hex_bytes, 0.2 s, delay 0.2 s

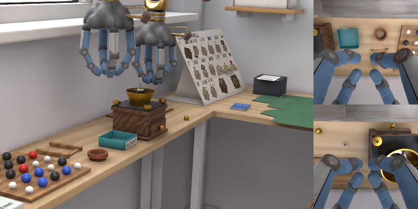R 2 298 1626, 0 100 0, -95 0 -32, 21, tips 0 -21 178, 20 0 177, 0 19 177, -20 0 177. L -121 231 1366, 0 100 0, 32 0 -95, 31, tips 0 25 178, 25 0 178, 0 -25 179, -25 0 179. Camera 461, 1 23 97, 100 -4 0

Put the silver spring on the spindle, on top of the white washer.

73971B9947D77EF7FDDF08008008008008008008008008008008008007FB802801800800800D78800800800800800800800800800800800800
